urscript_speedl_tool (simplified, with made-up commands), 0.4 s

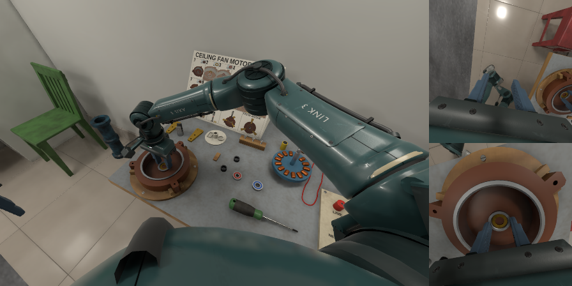R -182 465 354, 1 100 1, -89 0 45, 38. L -406 321 102, 0 100 1, 45 -1 89, 46. Base. Head -18 46. Camera 504, 0 72 70, 100 0 0

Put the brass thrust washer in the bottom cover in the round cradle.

right: speedl(in_tool([-0.001, -0.009, -0.069, 0.00, 0.00, 0.00]), a=5)
right: rq_move(167)
left: speedl(in_tool([0.000, 0.000, 0.000, 0.00, 0.00, 0.00]), a=5)
left: rq_move(147)
set_base([0.000, 0.000, 0.000])
set_head([0.00, 0.00])
